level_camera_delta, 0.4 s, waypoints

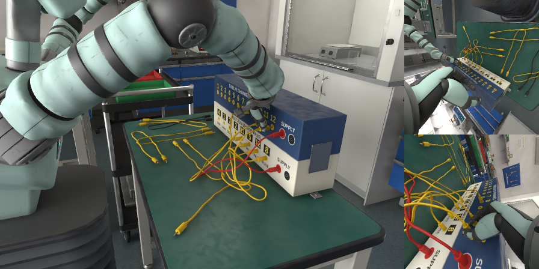R 161 298 747, 38 91 14, -24 -5 97, 2, tips 13 29 104, 13 50 105, 6 38 54. L -136 56 1101, 51 71 48, -31 -37 87, 8, tips 12 -25 104, 13 -54 105, 6 -37 63. Base. Camera 458, 0 39 92, 100 1 0

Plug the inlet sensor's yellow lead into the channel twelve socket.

R502500500500500500498t500509497i501492497m500500500 L500500500500500500501t500501500i500500500m500500499 B500500500
